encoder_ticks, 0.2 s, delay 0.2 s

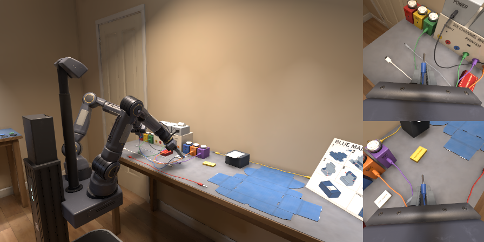R joints -9 19 -7 108 -72 47 94, 517 -332 82, 45 -46 -77, -72 -70 0, 12. L joints -28 32 13 96 -66 71 101, 518 75 134, 53 37 -76, 57 -82 0, 12. Torso joints 370. Base. Camera -456 -1138 560, 75 63 -20, 64 -77 1
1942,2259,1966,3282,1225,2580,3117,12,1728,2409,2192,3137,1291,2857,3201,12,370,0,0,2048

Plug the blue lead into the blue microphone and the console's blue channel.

1943,2293,1999,3249,1225,2504,3012,0,1791,2401,2255,3069,1296,2772,2967,0,370,0,0,2048
